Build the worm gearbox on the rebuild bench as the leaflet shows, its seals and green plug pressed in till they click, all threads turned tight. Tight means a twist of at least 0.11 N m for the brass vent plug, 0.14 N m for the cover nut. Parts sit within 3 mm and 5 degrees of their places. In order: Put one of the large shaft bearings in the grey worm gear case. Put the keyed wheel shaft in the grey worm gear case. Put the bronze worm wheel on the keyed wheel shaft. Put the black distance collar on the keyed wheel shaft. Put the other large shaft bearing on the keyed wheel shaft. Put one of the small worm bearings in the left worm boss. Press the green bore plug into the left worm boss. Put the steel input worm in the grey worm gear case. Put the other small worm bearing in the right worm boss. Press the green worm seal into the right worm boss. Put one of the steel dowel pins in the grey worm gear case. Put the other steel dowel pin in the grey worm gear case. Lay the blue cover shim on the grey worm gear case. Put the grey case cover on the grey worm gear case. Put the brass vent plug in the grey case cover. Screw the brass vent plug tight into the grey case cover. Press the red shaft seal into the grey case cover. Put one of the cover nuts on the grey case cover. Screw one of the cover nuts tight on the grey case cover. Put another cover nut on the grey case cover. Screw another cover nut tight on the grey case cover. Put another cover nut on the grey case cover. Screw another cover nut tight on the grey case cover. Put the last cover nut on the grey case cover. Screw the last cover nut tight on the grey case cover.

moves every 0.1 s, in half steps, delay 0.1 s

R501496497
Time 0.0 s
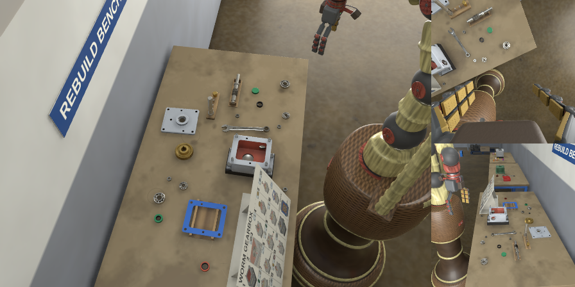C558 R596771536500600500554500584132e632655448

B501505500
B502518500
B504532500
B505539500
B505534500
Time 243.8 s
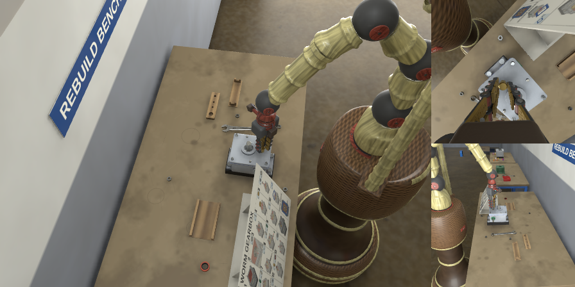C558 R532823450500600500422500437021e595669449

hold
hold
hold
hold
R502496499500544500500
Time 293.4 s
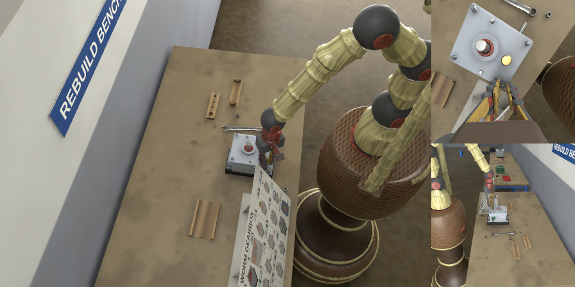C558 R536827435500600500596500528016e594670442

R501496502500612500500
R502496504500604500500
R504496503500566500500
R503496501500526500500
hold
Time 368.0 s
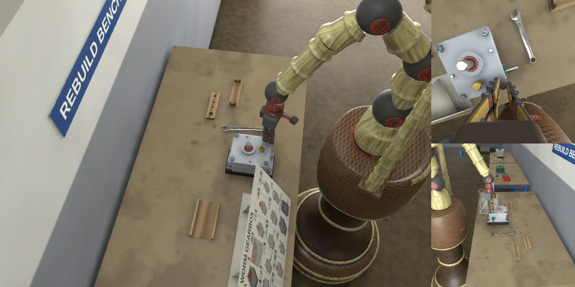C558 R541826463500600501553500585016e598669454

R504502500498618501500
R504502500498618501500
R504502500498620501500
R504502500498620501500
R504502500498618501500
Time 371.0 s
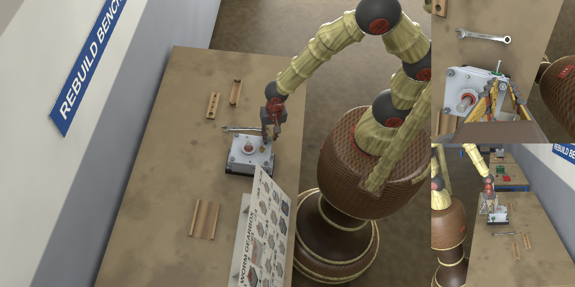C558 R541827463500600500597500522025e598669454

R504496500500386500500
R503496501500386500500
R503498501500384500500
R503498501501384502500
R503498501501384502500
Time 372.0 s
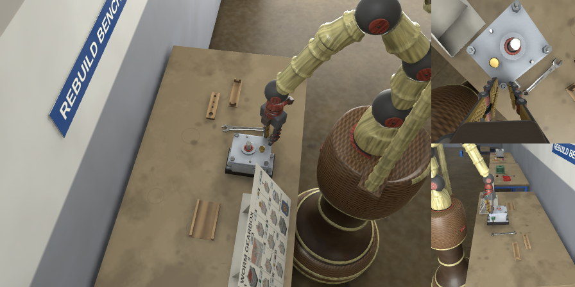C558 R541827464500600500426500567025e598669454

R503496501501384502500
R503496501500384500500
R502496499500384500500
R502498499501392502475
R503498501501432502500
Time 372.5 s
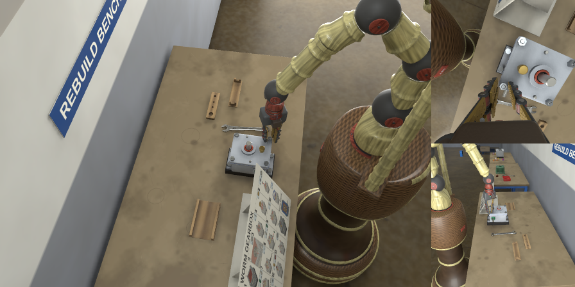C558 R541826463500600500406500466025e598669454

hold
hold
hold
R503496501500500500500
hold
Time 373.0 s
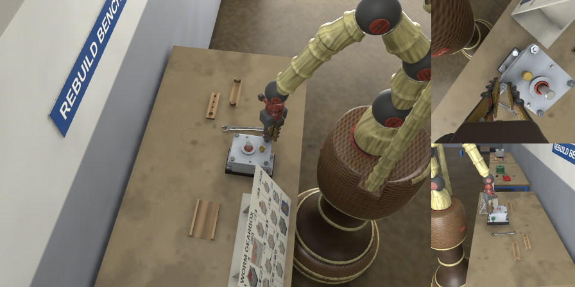C558 R541827463500600500414500448017e598669454

R504496500
hold
hold
hold
hold
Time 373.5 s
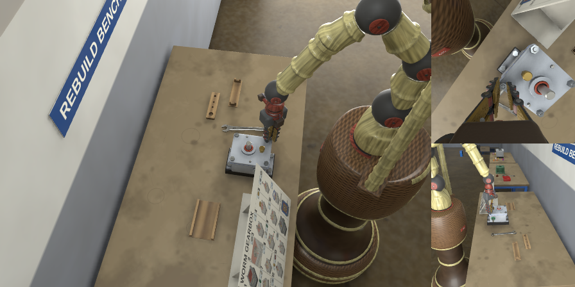C558 R541827463500600500415500448016e598669454

R504496500500548500500
R504496500500596500500
R504496500497616499500
R504496500497618499500
R504496500500616500500
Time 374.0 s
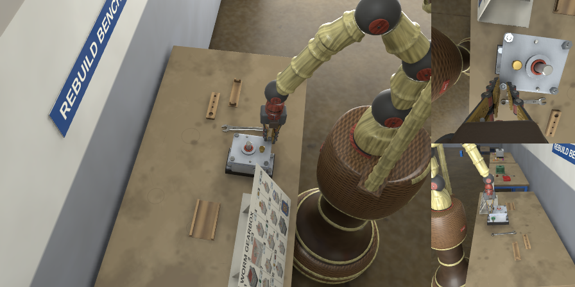C558 R541827463500600500401500513016e598669454

R504496500500616500500
R504496500500618500500
R504496500500618500500
R504496500498616501500
R503496501498616501500
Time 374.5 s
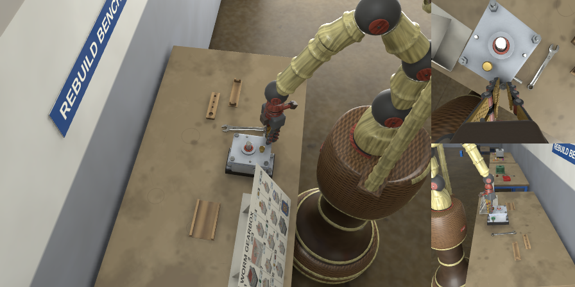C558 R541827463500600501466499594016e598669454

R503496501497616499500
R503496501498616501500
R503496501500616500500
R503496501500618500500
R503494501498616501500
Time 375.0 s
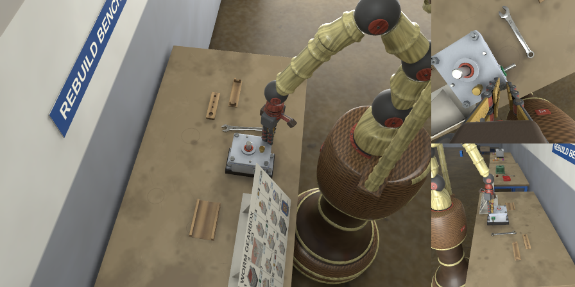C558 R541827463500600500568500574016e598669454

R503494501498616501500
R503494501500616500500
R503494501500616500500
R504494500500616500500
R504494500500616500500
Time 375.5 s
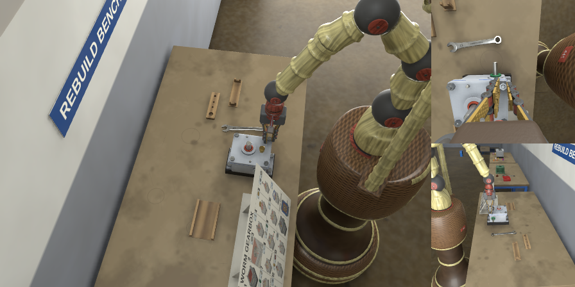C558 R541827463500600500596500474016e597669454

R504494500500616500500
R505494502500616500500
R505494502500616500500
R504494500500608500500
R504494500500568500500
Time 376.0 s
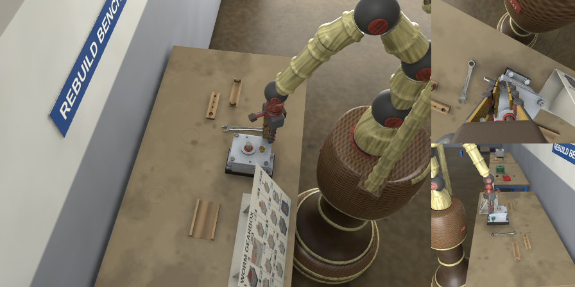C558 R541827463500600500522500402016e598669454

hold
hold
hold
R504494500500500500510
R504494500500500500509
hold
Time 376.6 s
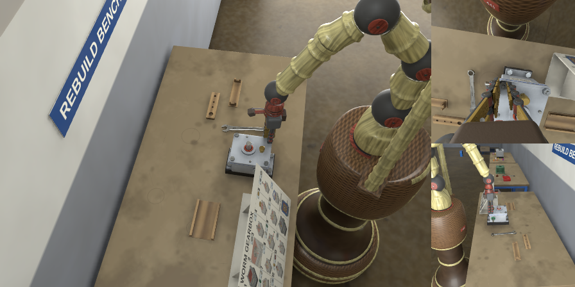C558 R541827463500600500501500400016e598669454

hold
hold
hold
hold
R501498502
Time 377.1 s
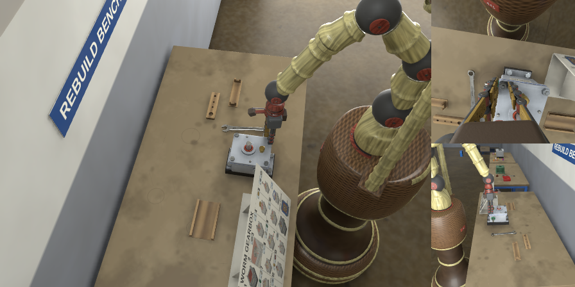C558 R541826463500600500502500400026e598669454

R501498502500474500500
R503496501500428500500
R504496500500394500500
R504496500500384500500
R503498501500384500500
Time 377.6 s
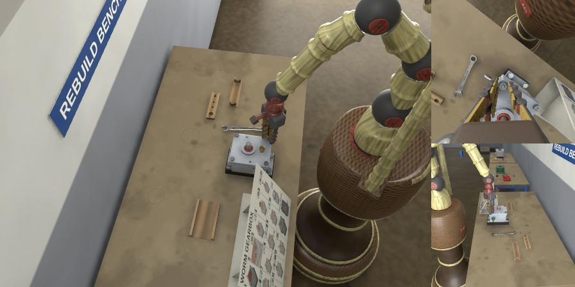C558 R541827463500600500556500417025e598669454

R503498501500384500500
R503496501498384501500
R503496501498384501500
R503496501500384500500
R503498501500384500500
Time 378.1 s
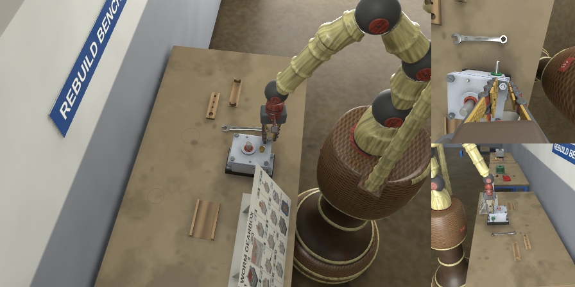C558 R541827463500600500599500511025e598669454

R503498501500386500500
R503498501501386502500
R503496501501384502500
R504496500500384500500
R503496501500384500500
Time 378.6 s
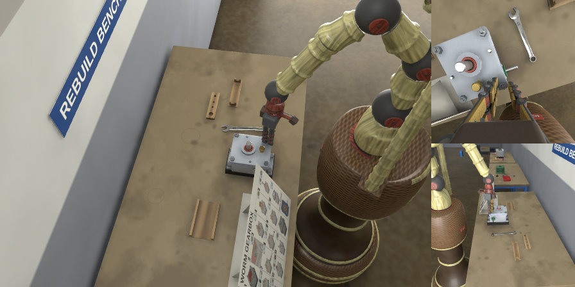C558 R541827463500600500536500593025e598669454

R503496501500384500500
R503498501500384500500
R503498501501384502500
R503496501501384502500
R503496501500384500500
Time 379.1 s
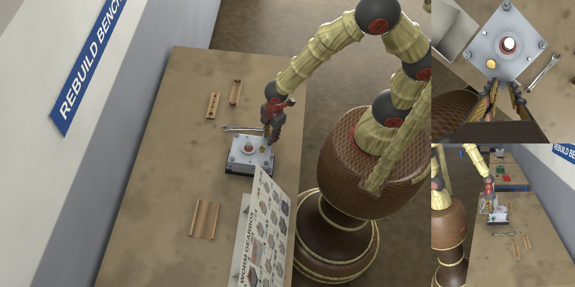C558 R541827464500600500434500575025e598669454

R503496501500384500500
R503498501501384502500
R503498501501384502500
R504496500500384500500
R502496499500410500475
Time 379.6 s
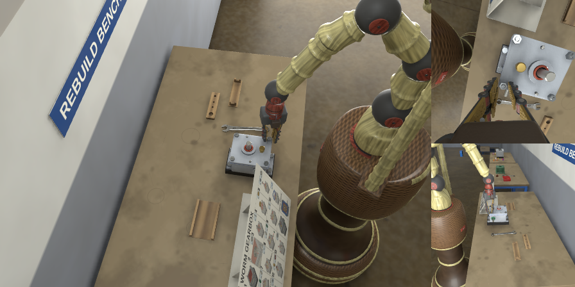C558 R541827464500600500403500476025e598669454

R502498499500458500500
R503498501500490500500
hold
hold
hold
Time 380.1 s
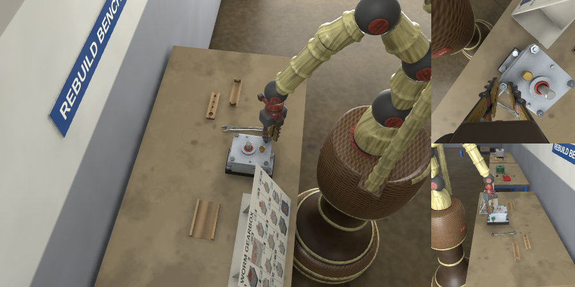C558 R541827463500600500414500448020e598669454

hold
hold
hold
hold
hold
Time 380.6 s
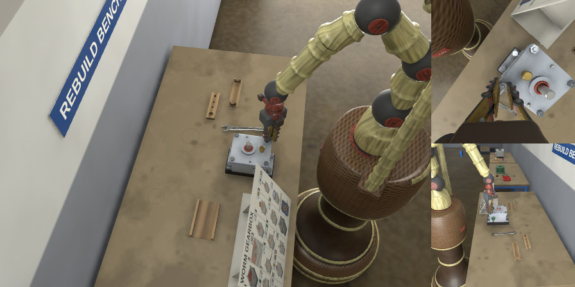C558 R541827463500600500414500448017e598669454

hold
R504496500500548500500
R504496500500596500500
R504496500500614500500
R504496500500616500500
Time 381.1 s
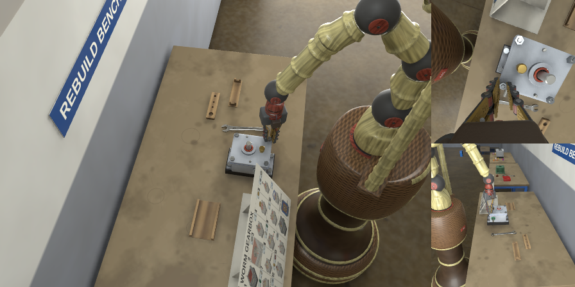C558 R541827463500600500400500492016e598669454

R504496500500616500500
R504496500500616500500
R503496501498616501500
R503496501498616501500
R503496501498618501500
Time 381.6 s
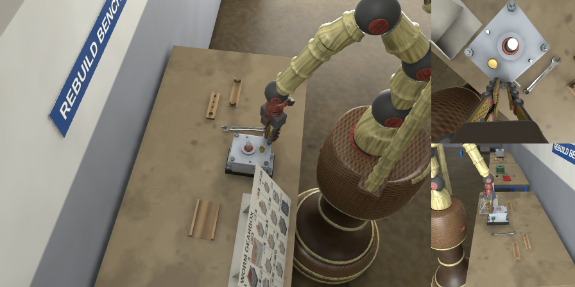C558 R541827463500600500447500585016e598669454

R503496501500618500500
R503496501498616501500
R503496501498616501500
R503494501498616501500
R503494501498616501500
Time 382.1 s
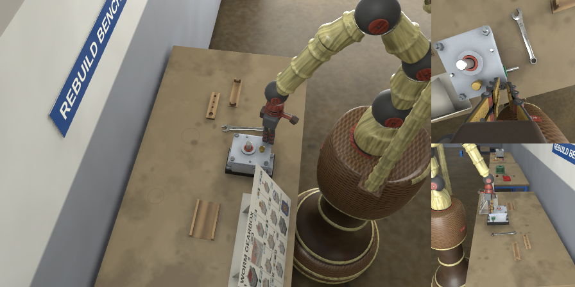C558 R541827463500600500551500586016e598669454

R504494500498616501500
R504494500498616501500
R504494500498616501500
R504494500500616500500
R504494500500616500500
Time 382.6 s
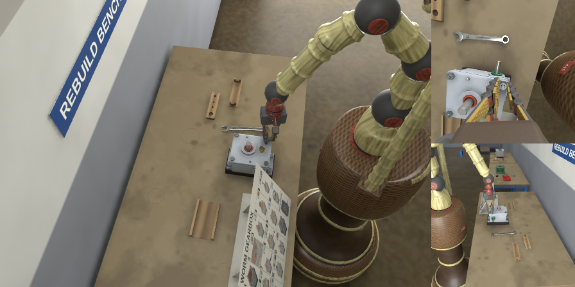C558 R541827463500600500600500494016e598669454

R504494500498616501500
R504494500498616501500
R504494500498616501500
R504494500499616498500
R504494500499608498500
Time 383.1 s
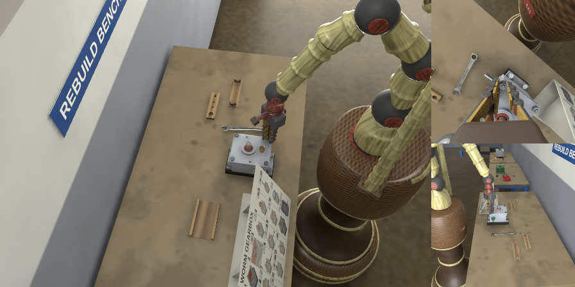C558 R541827463499600500541500409016e598669454

R504494500500568500500
R504494500500526500500
hold
hold
R504494500500498500510
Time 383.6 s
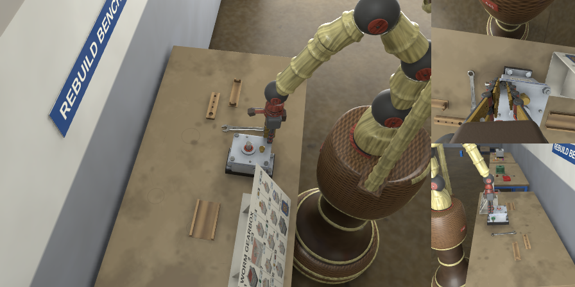C558 R541827463500600500500500400016e597669454

R504494500500498500509
hold
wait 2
R503496501
R501498502500492500500
R501498502500452500500
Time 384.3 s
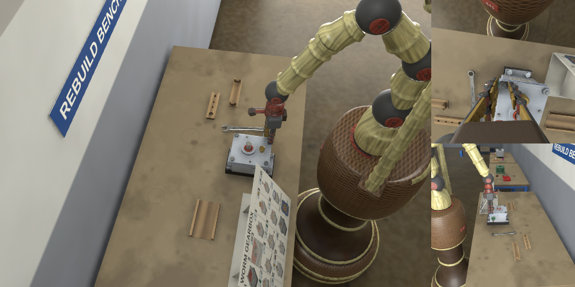C558 R541826463500600500501500400026e598669454

R503498501500408500500
R504496500500388500500
R504496500500384500500
R503496501500384500500
R503498501500384500500
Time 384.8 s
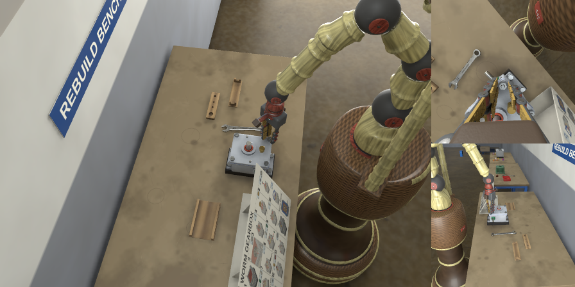C558 R541826463500600500571500430025e598669454

R503498501500384500500
R503498501500384500500
R503496501500384500500
R503496501500384500500
R503496501500384500500
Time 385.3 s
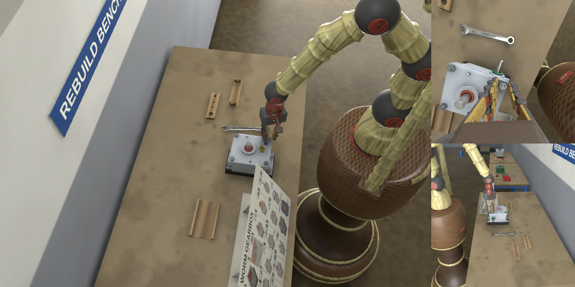C558 R541827463500600500595500531025e597669454

R504498500500384500500
R503498501500384500500
R503496501500384500500
R503496501500384500500
R503496501500384500500
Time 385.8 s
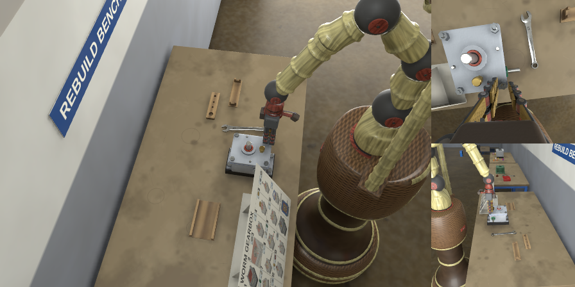C558 R541827463500600500516500599025e597669454

R503498501500384500500
R503498501501386502500
R504496500501386502500
R504496500500384500500
R503496501500384500500
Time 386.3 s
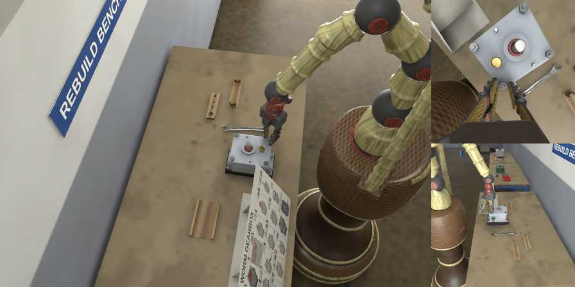C558 R541827463500600500420500560025e598669454

R501498502500384500500
R500498504500384500500
R500498504500392500475
R502496504501432502500
hold
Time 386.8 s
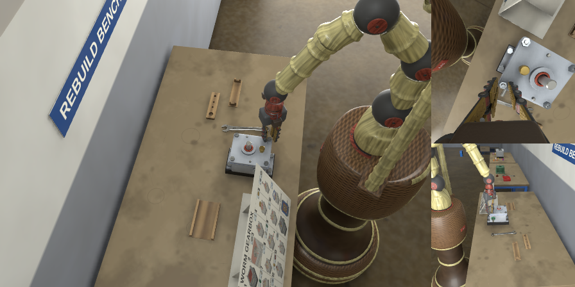C558 R541827464500600500409500459025e597669455

hold
R503496501500500500500
hold
hold
hold
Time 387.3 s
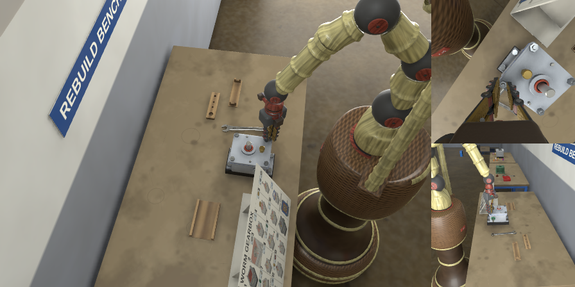C558 R540827464500600500414500449017e597669454

hold
hold
hold
hold
R505498502500546500500
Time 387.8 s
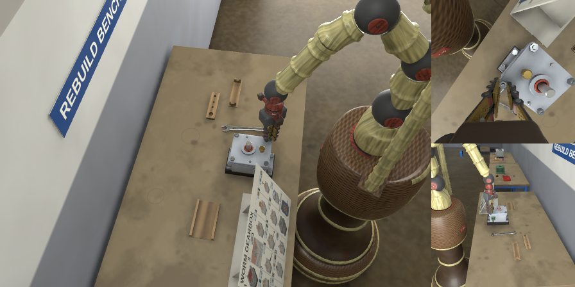C558 R540827464500600500414500449016e597669454

R505498502500592500500
R507498501500610500500
R507498501498612501500
R507498501498610501500
R507496501500610500500
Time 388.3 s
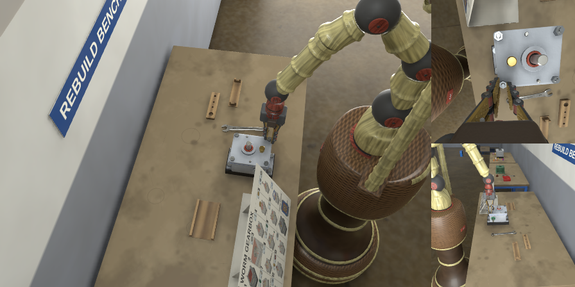C558 R541827464499600500405500532016e598669454

R506496499499610498500
R506496499499610498500
R506496499500610500500
R505496497500612500500
R505496497498612501500
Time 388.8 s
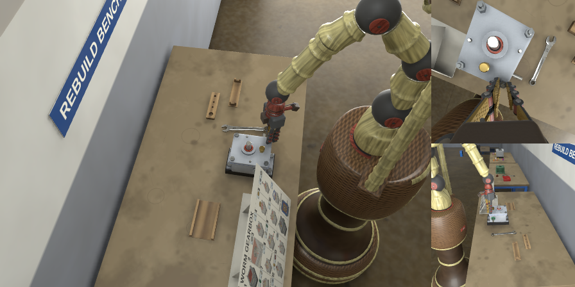C558 R542827464500600500479500598016e598668454

R504496498498610501500
R504496498498610501500
R504496498497610499500
R502496499497610499500
R502496499500612500500
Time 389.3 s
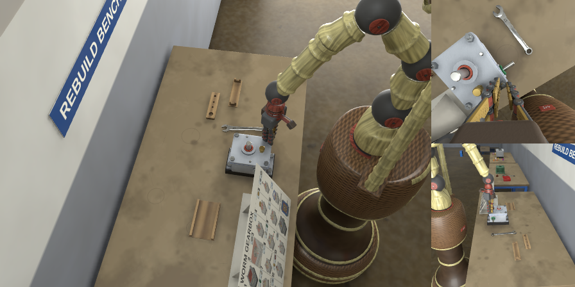C558 R541827463500600500574500568016e598668454

R502496499500612500500
R500496500500610500500
R501496502500610500500
R501496502500610500500
R501496502500612500500
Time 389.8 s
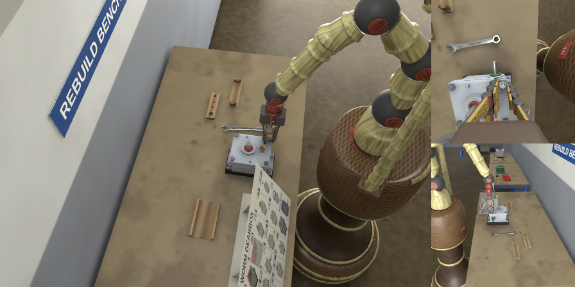C558 R541827463500600500595500470016e597669454

R501496502500604500500
R503496501500564500500
R503496501500524500500
hold
hold
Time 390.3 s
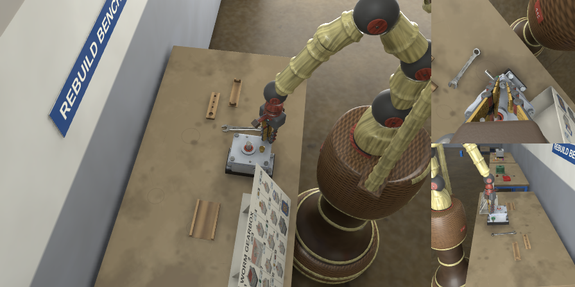C558 R540827463500600500563500422016e597669454

R503496501500528500500
R503496501500554500500
R504496503498564501500
R504496503498560501500
R503496501500538500500
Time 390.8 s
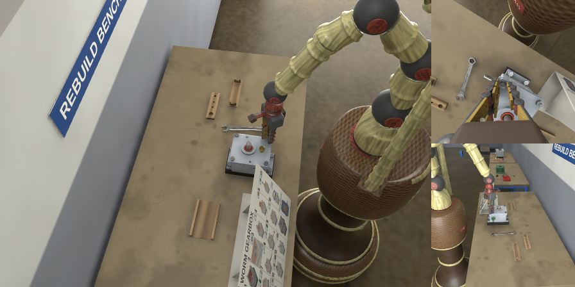C558 R540827463500600500532500405018e597669454

hold
hold
hold
R499496503501522502500
R499496503501542502500
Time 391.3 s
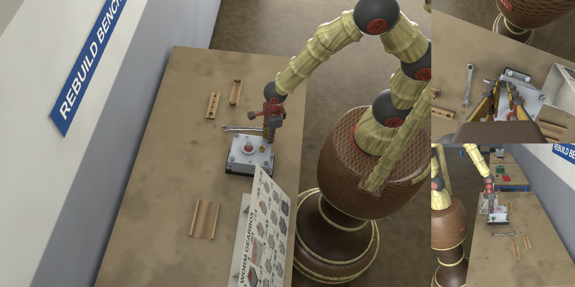C558 R541827463501600500518500402016e597669454

R497496504501532502500
hold
hold
R499496503501500502510
hold
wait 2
